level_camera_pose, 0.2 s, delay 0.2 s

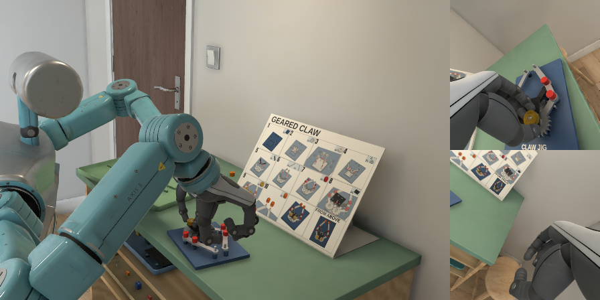R 21 367 654, 0 100 0, 90 0 44, 8, tips 18 30 107, 18 63 108, 6 43 74. L -61 519 1044, 1 100 0, -84 1 54, 19, tips 15 -28 124, 24 -62 126, 7 -61 126. Base. Camera 574, 1 30 95, 100 -5 0
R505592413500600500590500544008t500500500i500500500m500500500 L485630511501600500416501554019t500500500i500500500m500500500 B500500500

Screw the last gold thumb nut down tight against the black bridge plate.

Rt500499500 L485630511501600499447501585001t501486496i499509497m499506496
